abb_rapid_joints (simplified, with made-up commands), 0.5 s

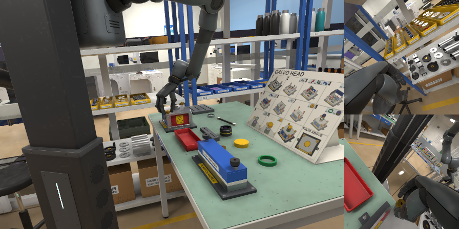R joints 72 58 -123 90 -37 46 47, 369 -176 109, 2 1 -100, -72 69 -1, 27, tips 17 25 124, 25 68 125, 6 69 125, -13 40 66. L joints -39 49 -24 121 -19 -59 96, 301 375 88, 0 -1 -100, -71 -70 1, 12, tips 16 -32 123, 25 -61 124, 6 -61 125, -13 -40 67. Torso joints 861. Base. Camera -589 -522 377, 91 31 -28, 30 -95 -8
T_ROB_R: MoveAbsJ [71.9,58.3,-122.6,90.0,-37.5,46.2,47.0], v10, fine, tool0;
T_ROB_R: g_MoveTo 27.0;
T_ROB_R: Set_thumb [16.9,24.9,124.0];
T_ROB_R: Set_index [25.5,68.4,124.9];
T_ROB_R: Set_middle [5.6,68.5,124.5];
T_ROB_R: Set_ring [-13.1,40.3,66.3];
T_ROB_L: MoveAbsJ [-39.3,49.5,-23.7,120.5,-18.9,-58.9,96.3], v10, fine, tool0;
T_ROB_L: g_MoveTo 12.4;
T_ROB_L: Set_thumb [16.4,-32.2,123.2];
T_ROB_L: Set_index [24.8,-61.1,124.1];
T_ROB_L: Set_middle [5.6,-61.0,124.5];
T_ROB_L: Set_ring [-13.1,-39.8,66.5];
Set_torso [860.7];
Set_base [0.0,0.0,0.0];

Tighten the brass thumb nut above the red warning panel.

T_ROB_R: MoveAbsJ [79.6,41.8,-125.7,81.9,-55.7,66.0,24.4], v150, fine, tool0;
T_ROB_R: g_MoveTo 26.7;
T_ROB_R: Set_thumb [16.8,25.1,123.9];
T_ROB_R: Set_index [25.4,68.4,124.8];
T_ROB_R: Set_middle [5.6,68.4,124.5];
T_ROB_R: Set_ring [-13.2,40.4,65.8];
T_ROB_L: MoveAbsJ [-39.4,49.4,-23.7,120.6,-19.0,-59.0,96.3], v10, fine, tool0;
T_ROB_L: Set_thumb [16.4,-32.3,123.2];
T_ROB_L: Set_index [24.6,-61.2,124.1];
T_ROB_L: Set_middle [5.6,-61.1,124.5];
T_ROB_L: Set_ring [-13.2,-39.8,66.6];
